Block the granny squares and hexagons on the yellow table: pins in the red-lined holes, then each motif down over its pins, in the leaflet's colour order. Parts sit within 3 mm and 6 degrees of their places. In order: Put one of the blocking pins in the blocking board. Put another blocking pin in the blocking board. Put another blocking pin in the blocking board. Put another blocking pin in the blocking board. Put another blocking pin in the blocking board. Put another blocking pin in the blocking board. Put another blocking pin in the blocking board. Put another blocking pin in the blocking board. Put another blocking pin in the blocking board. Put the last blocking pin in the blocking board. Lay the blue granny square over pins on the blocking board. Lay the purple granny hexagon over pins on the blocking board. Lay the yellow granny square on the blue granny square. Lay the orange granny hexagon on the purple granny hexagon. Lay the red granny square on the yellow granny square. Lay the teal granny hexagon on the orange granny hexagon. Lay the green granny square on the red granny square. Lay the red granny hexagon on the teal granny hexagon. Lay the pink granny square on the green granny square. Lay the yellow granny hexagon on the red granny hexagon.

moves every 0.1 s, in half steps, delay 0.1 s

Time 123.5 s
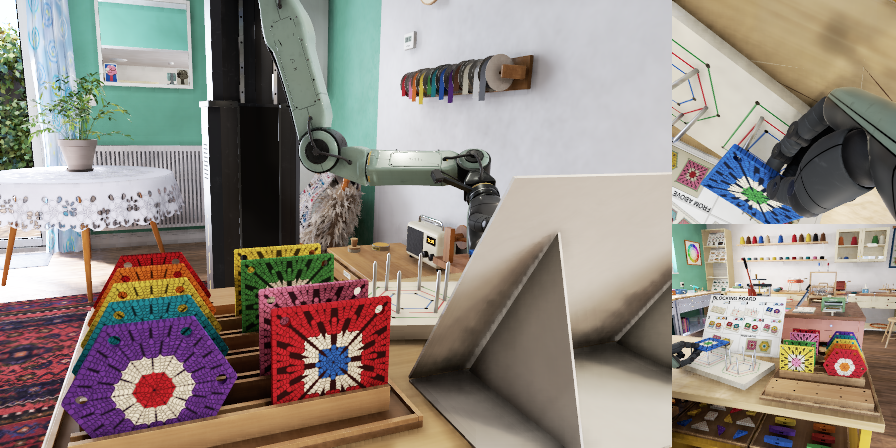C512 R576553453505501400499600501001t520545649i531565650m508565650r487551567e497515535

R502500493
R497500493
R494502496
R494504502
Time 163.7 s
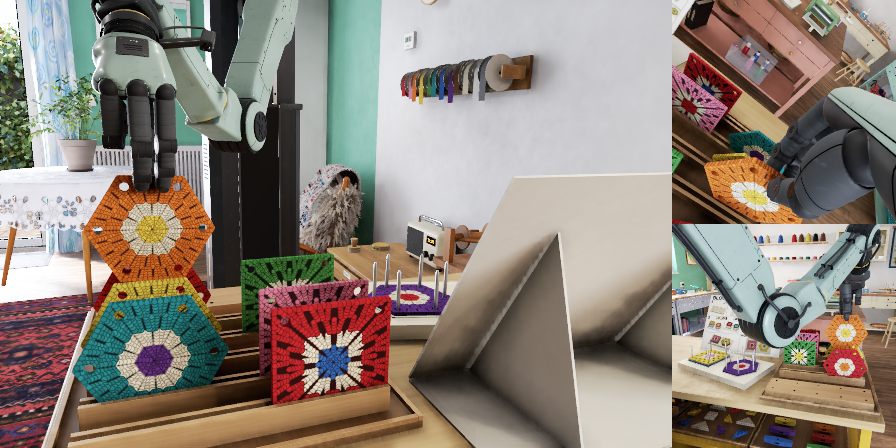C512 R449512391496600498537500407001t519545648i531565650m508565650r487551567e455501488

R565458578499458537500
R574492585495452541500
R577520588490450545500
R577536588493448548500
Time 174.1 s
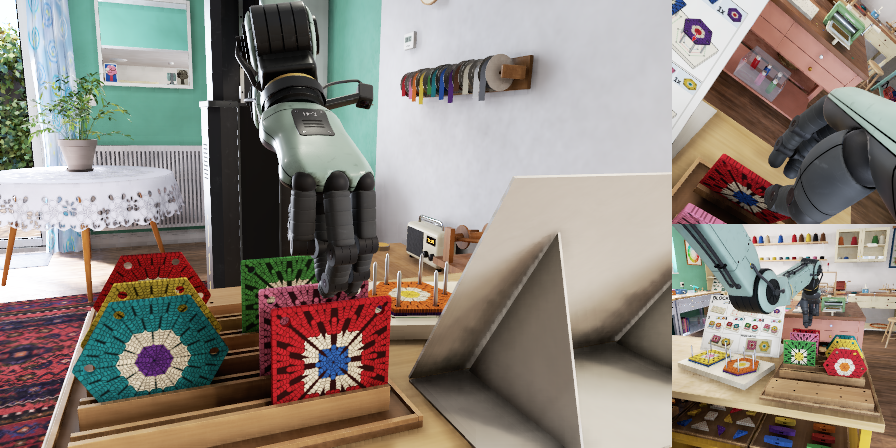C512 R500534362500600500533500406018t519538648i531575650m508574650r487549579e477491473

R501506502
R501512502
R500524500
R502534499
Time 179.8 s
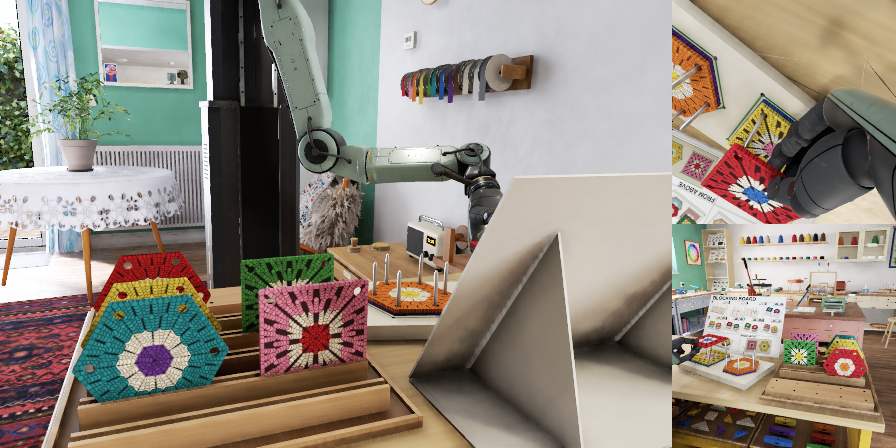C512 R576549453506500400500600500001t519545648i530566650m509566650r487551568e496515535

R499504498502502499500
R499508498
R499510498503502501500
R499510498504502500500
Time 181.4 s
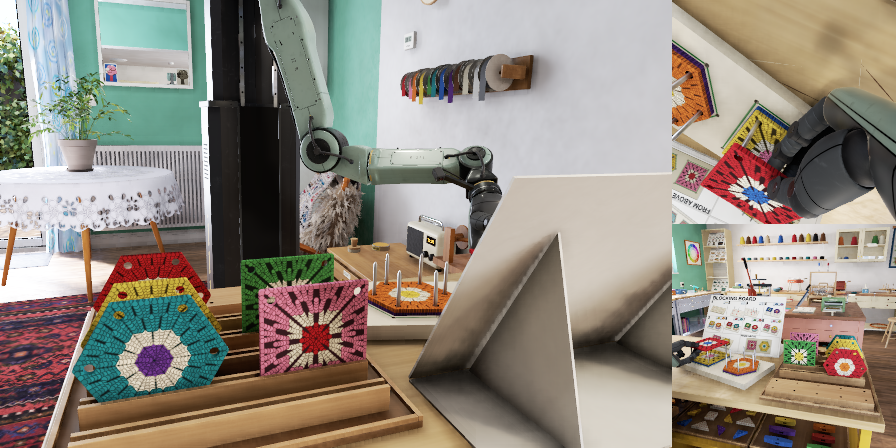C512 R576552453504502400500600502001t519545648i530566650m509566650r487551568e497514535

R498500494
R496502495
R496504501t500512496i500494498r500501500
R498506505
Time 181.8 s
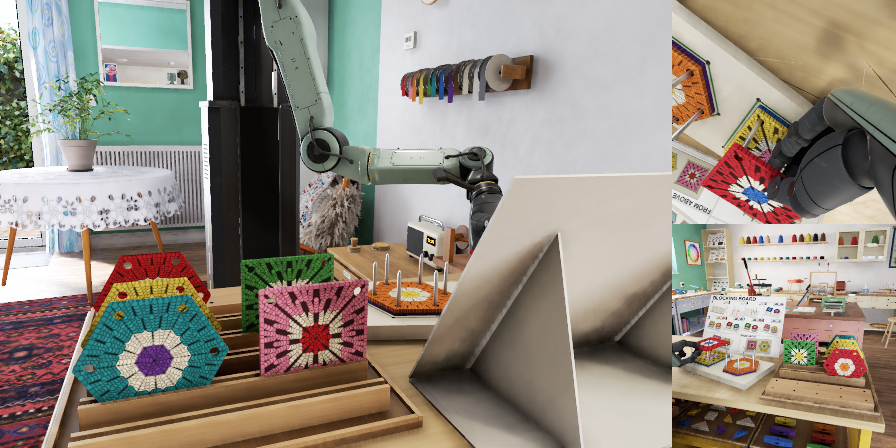C512 R576553452504503400500600503001t519545648i530566650m509566650r487551568e497514534

R500508504
R501510502
R500506500
hold
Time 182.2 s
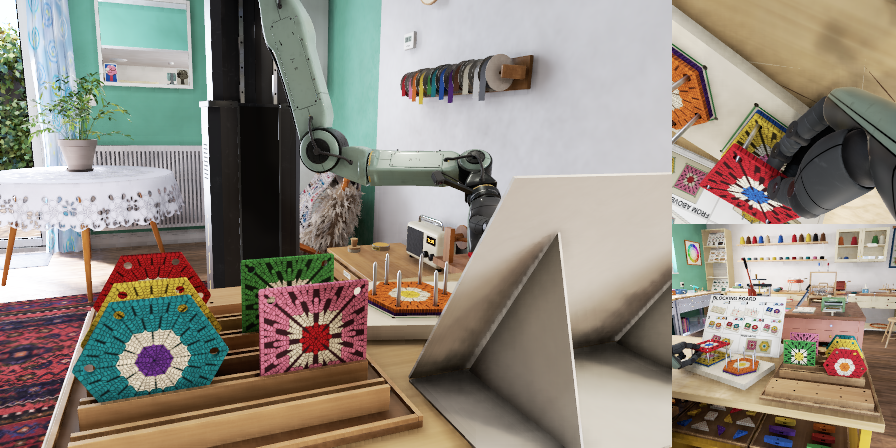C512 R576555452504502400500600502001t519545648i532565650m509566650r487552568e497515535

hold
R499502498514500503500
R501502497527500502500t500509497i499496499m499495498
R500500496532500500500t500503499i500499499m500498499
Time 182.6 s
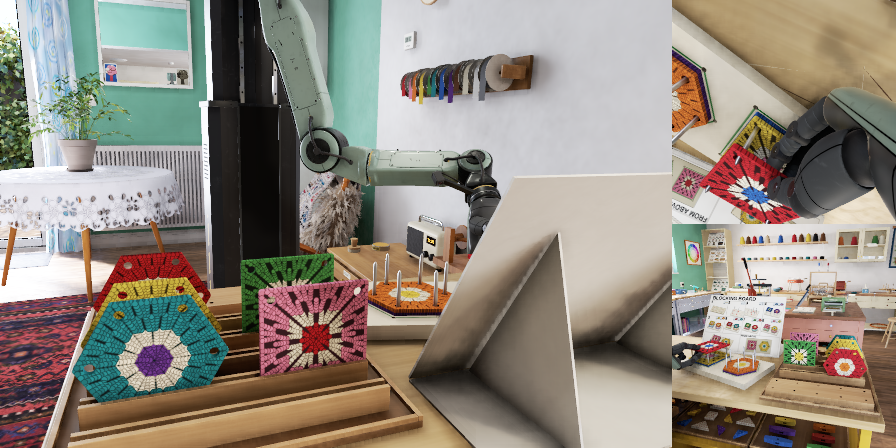C512 R576555452504504400499600504001t519545648i532565650m509566650r487552568e498514534

R500500496533500502500t500499500i500501500m500501500
R502502495533500502500
R502506495533500502500i500501500m500501500
R500510494533500502500t500499500i500501500m500501500
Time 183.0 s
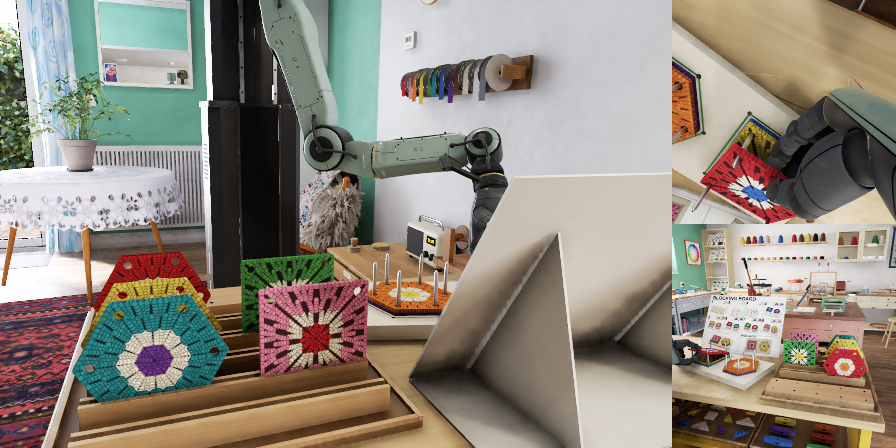C512 R576556452505528404498596528004t519544649i532566650m509567650r487552568e501513530

R500508494530500501500t500497500i500503500m500503500
R500504496520500501500t500496500i500504500m500503500
Rt500498500i500503500
Rt500500499i500501500m500502500
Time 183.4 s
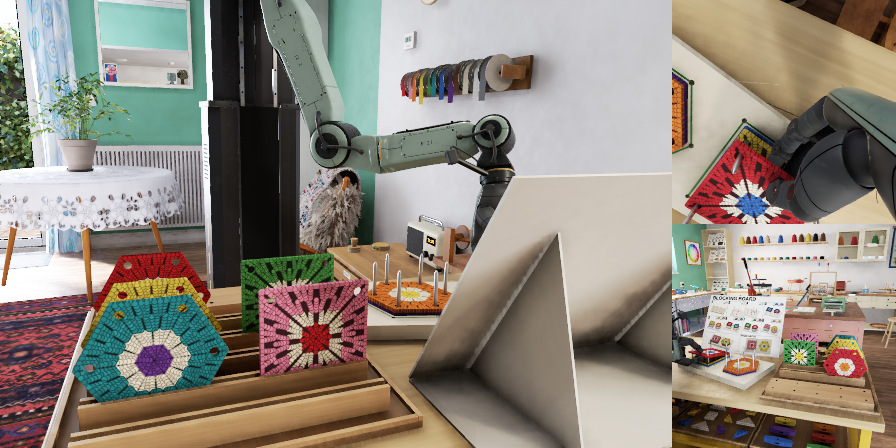C512 R576559451505550414496586550009t519541649i532570650m509569650r487552568e504511525

Rt500501500
R500500504m500502500
R499500524m500502500
R498500544
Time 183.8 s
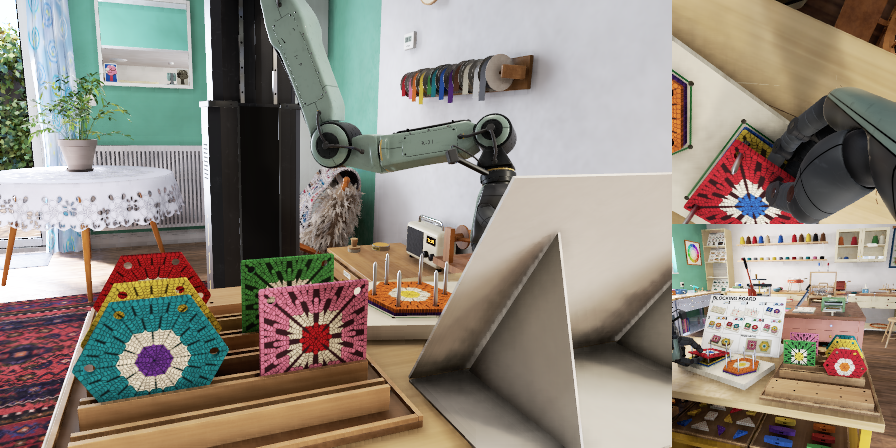C512 R576559452504551414496586551011t519541648i532571650m508571650r487552568e504511525

R496500545r500499501
R497500536i499501500r500498505
R498502518r500497507
Rr500498508
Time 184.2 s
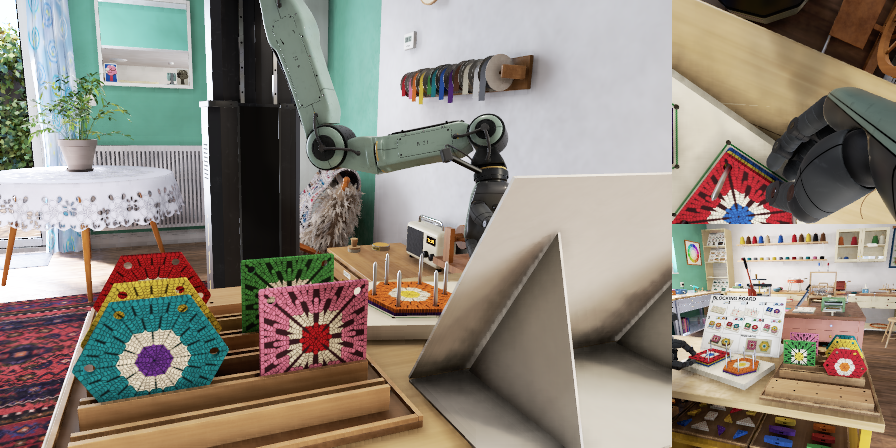C512 R576559461504551414497586551011t519541649i532571650m508572650r487550570e501513529

R502500499r500499506
Rr500500504
R500498500t500498500i500502500m500502500
R498488501t500497500i500503500m500503500r500500501
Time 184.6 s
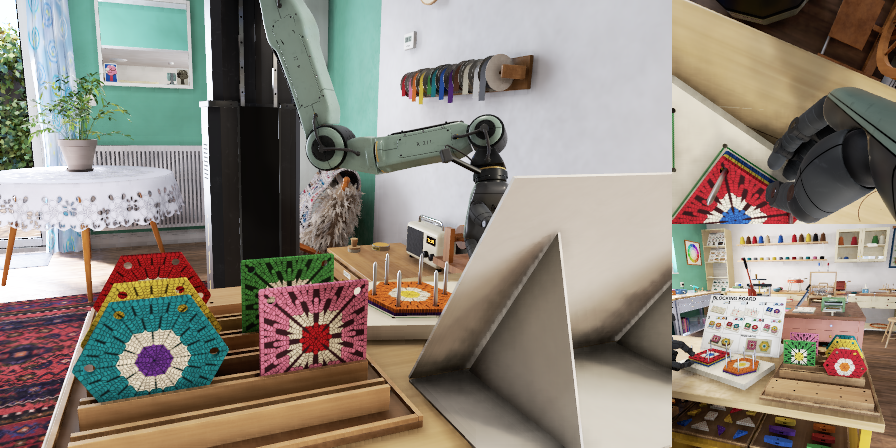C512 R576559461504551414496586551012t519541649i531572650m508572650r487548578e501513530

R497474499r500500501
R497446497500502500500
R493418492501506497500
R476414477502516493500
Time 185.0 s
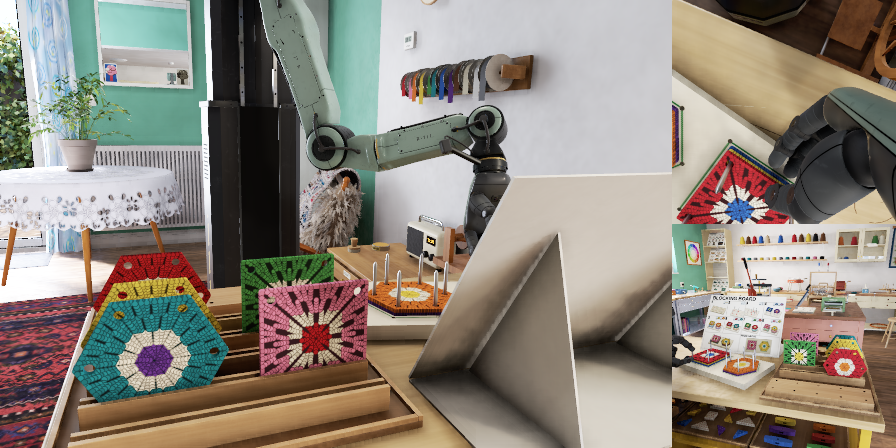C512 R575553461504551414497586551017t519538649i531575650m509575650r487548580e502513529

R457426461504528488500
R437450443506540483500
R422474427506550478500
R413488420506556476500
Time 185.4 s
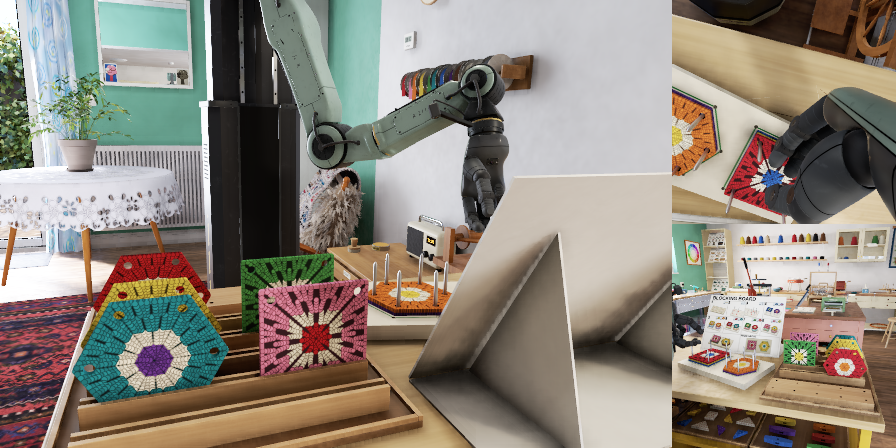C512 R566537453492554416515584553018t519538649i531575650m509575650r487548580e502512525

R410492419505558474500
R410494417506558472500
R407494416506558472500
R407492416504560473500
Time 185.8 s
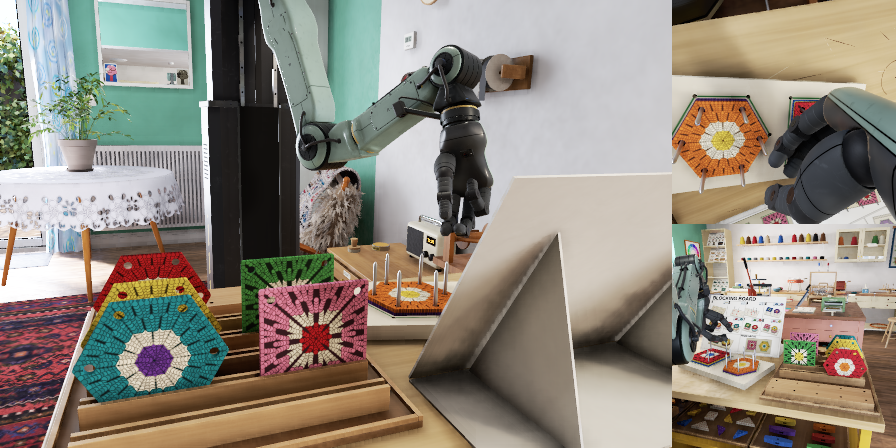C512 R548535438472561426549576544018t519538649i531575650m509575650r487548580e496512517

R408492418504560473500
R408492418504558473500
R407492416504558473500
R404492415504560471500
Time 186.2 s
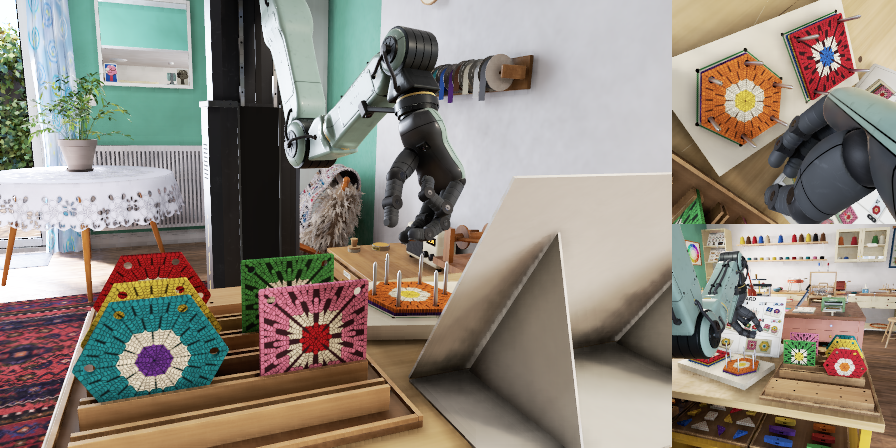C512 R523534418456574449581557513018t519538649i531575650m509575650r487548580e490510507

R404492415504560471500
R403492416504560471500
R403492416503560469500
R401492417500560468500
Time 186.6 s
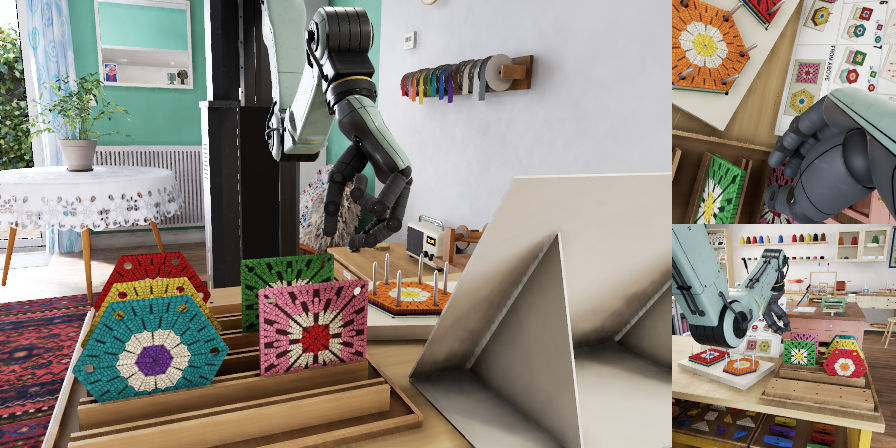C512 R502533400456586474589537473018t519538649i531575650m509575650r487548580e482505494

R401492418500560468500
R401492418500560468500
R400494419498560468500
R403496422496558469500
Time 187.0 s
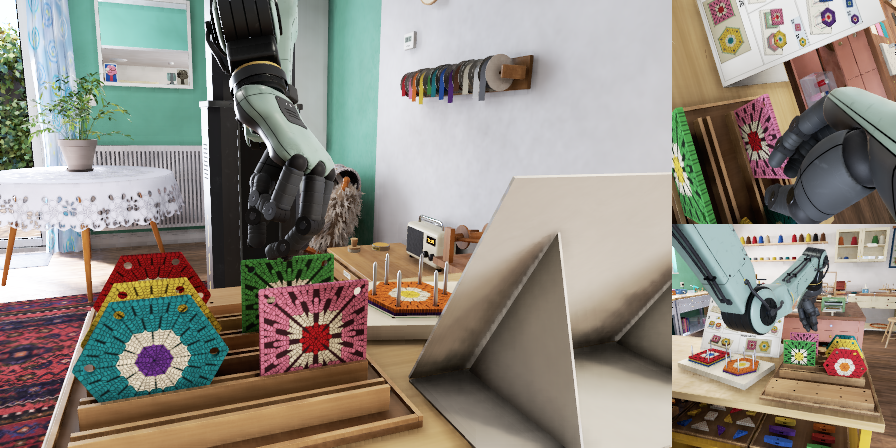C512 R480532382472596494573517434018t519538649i531575650m509575650r487548580e471498482

R407498427496556469500
R422506438496546474500
R443516454496534480500
R468516474496522489500
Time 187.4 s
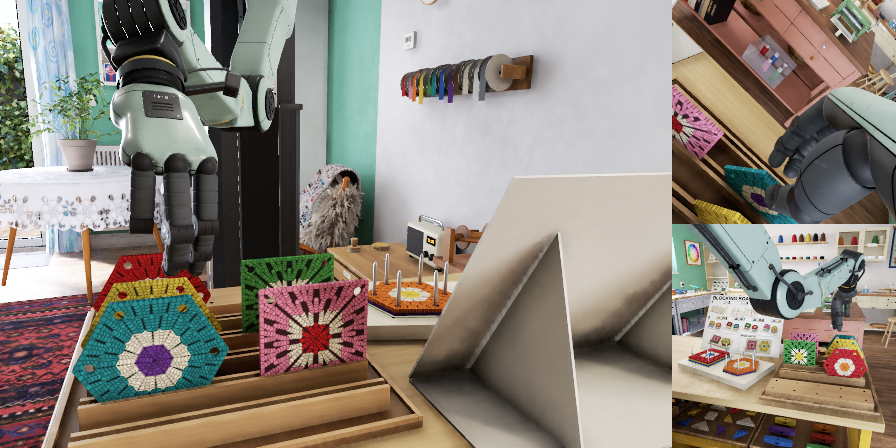C512 R460532366495600501542503409018t519538649i531575650m509575650r487548580e459491474

R489508487497510497500
R499504496
R502502499
hold
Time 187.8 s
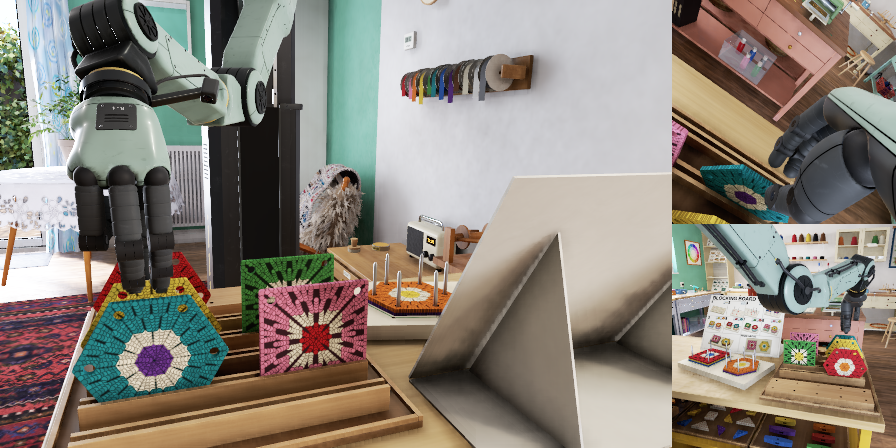C512 R456534362500600501532500405018t519538649i531575650m509575650r487548580e457489472

hold
R502506499
R503514501
R503526501
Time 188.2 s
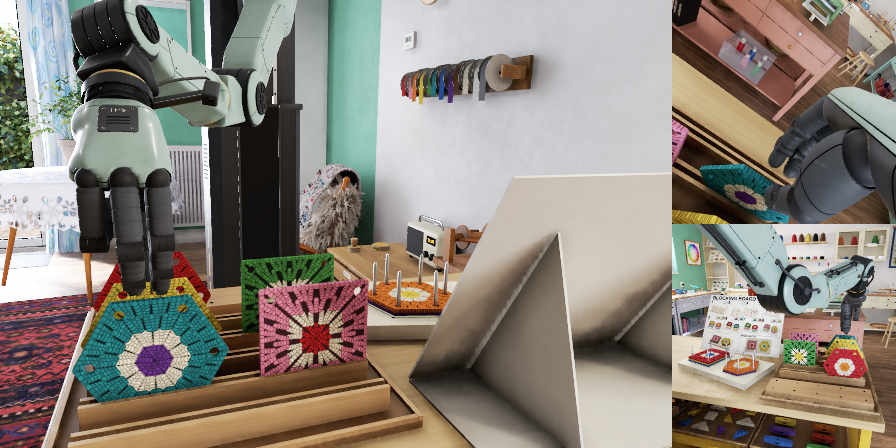C512 R456535362500600500533500405018t519538649i531575650m509575650r487548580e457489473

R502534499
R502526499498500501500
R502514499
R500506500
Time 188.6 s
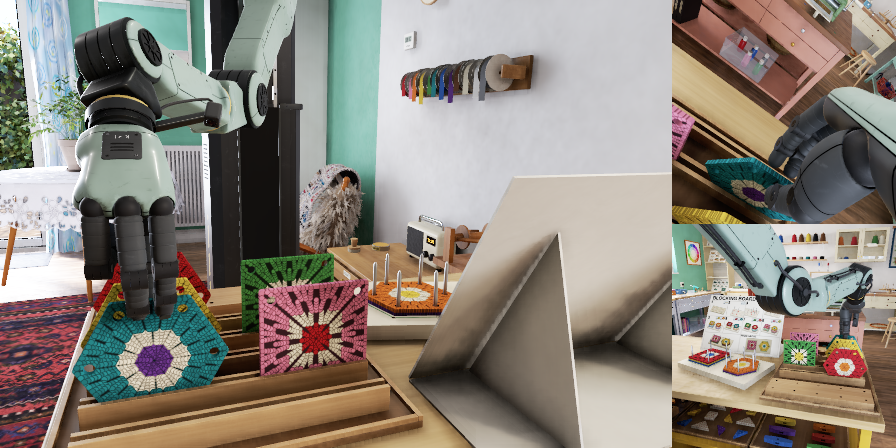C512 R456541362500600500533500405018t519538649i531575650m509575650r487548580e457490473

hold
hold
Rt501504500i500496500m500497500
Rt501505500i500494500m500495500
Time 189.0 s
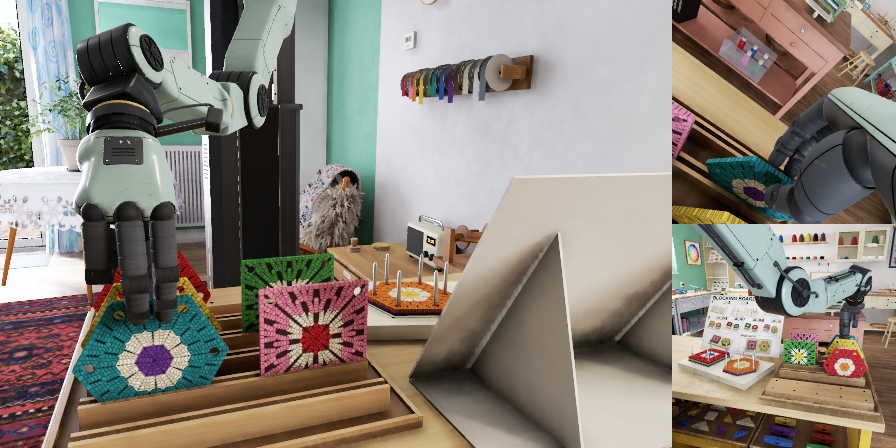C512 R456542362500600499533500405017t519538649i531575650m509575650r487548580e458490473

Rt500505500i500494500
Rt500504500i500494500m500495500
Rt500504500i500494500m500495500
Rt500504500i500494499m500495500
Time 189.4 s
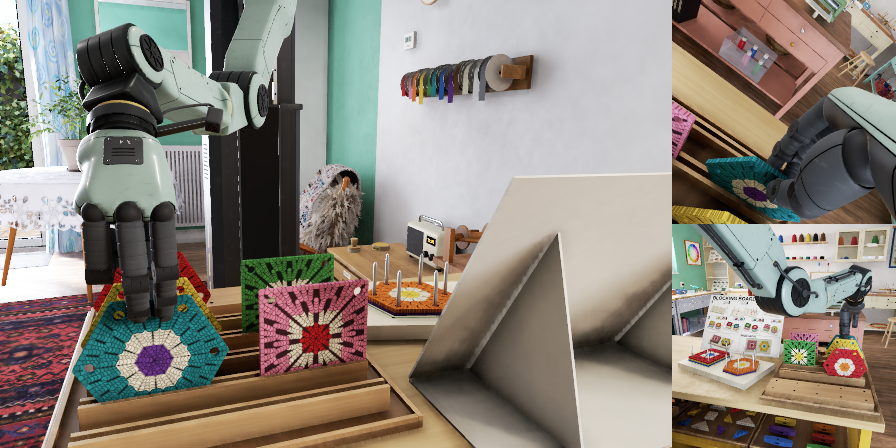C512 R456542362500600499533500405005t519544649i531567651m509568650r487548580e458490473

Rt500499500i499499499m500495500
Rt500504499i499497499m499499500
Rt501510497i499495498m499498498r500500498
Rt502515495i499493498m499497497r500500496
Rt502515495i498492497m500495497
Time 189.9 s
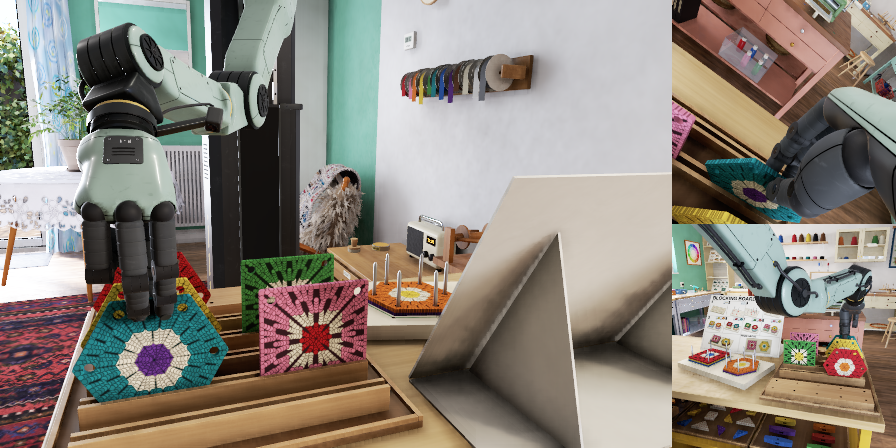C512 R456542362500600499533500405003t519544649i531565650m508566650r487548579e458490473

Rt501513496r500500496
Rr500500497
Rr500500497
R500500500500498500500r500501497
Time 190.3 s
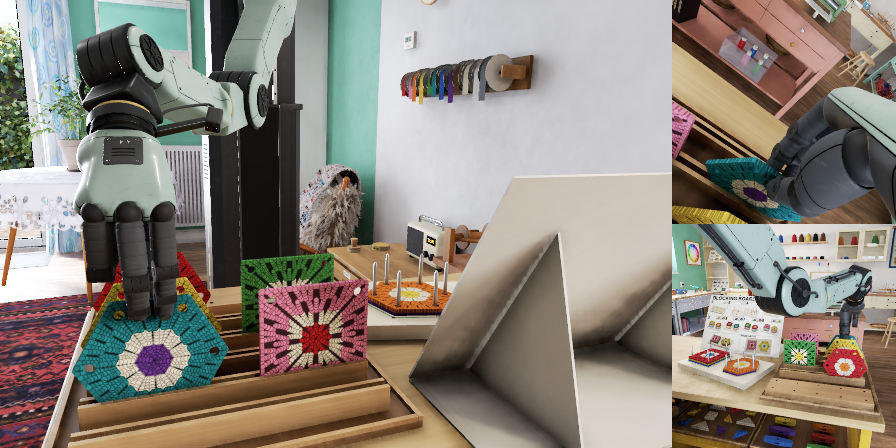C512 R456542362500600499533500405001t519545649i531565650m508566649r487549574e458490474

hold
Rr500501497
R500494500
R500482500r500501497
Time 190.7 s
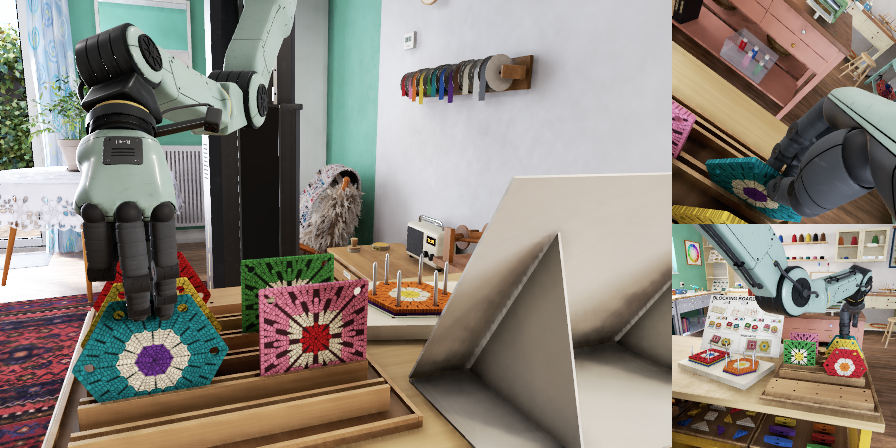C512 R456542362500600499533500406001t519545649i531565650m508566649r487550571e457490473

R500454500
R500420500
R503394503r500501499
R507386508501496504500
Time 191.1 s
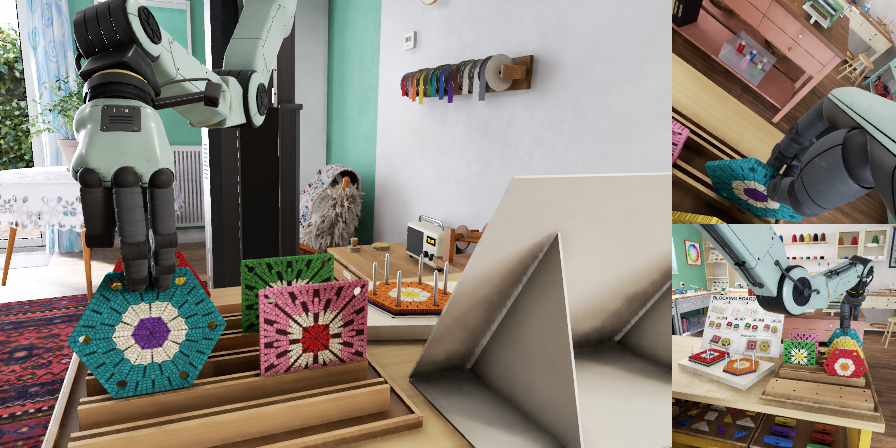C512 R456532362500600499533499406001t519545649i531565650m508566649r487551568e457489473

R521388522501484513500
R542396542499470526500
R563420563498458537500
R580456583495446547500
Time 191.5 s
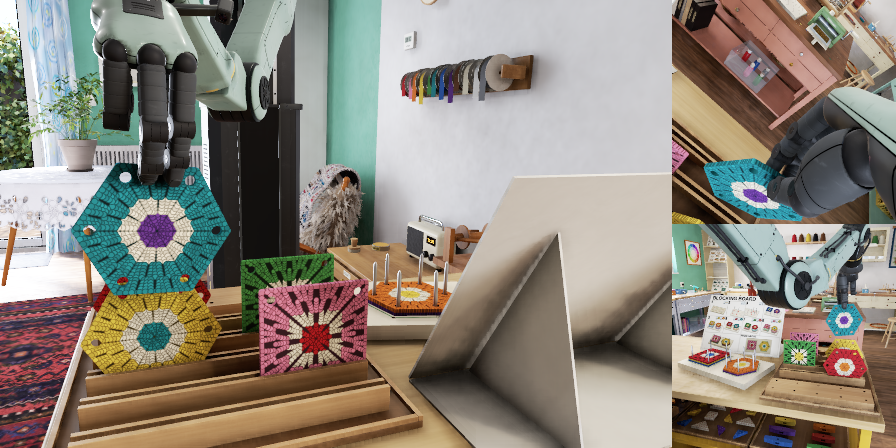C512 R460507367489599497544502410001t519545649i531565650m508566649r487551567e460487470

R589488594496438555500
R591516602496434560500
R590534604494430560500
R589540607494428560500
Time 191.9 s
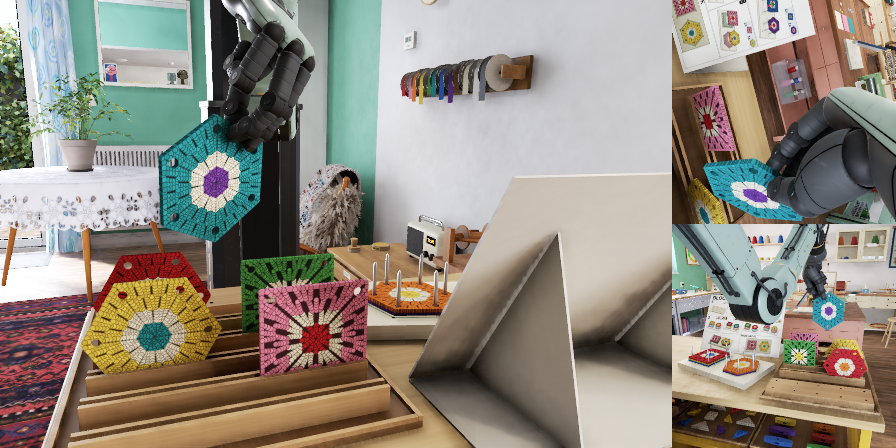C512 R475501383460590481572518433001t519545649i531565650m508566649r487551567e474497481

R587540608492430561500
R584542605489430560500
R580540600488432558500
R574538596488436558500
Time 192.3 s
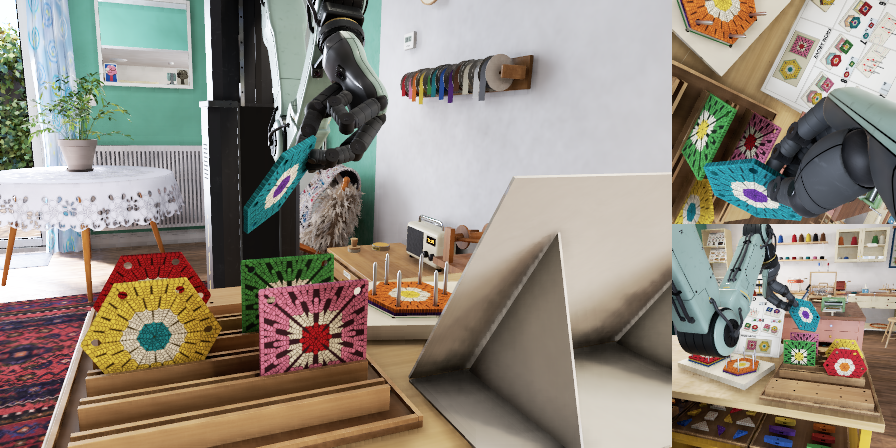C512 R496509408443559443580556478001t519545649i531565650m508566649r487551567e484510506

R569536593488438556500
R565536588486442553500
R561536585486442551500i499493498
R561544584484444552500
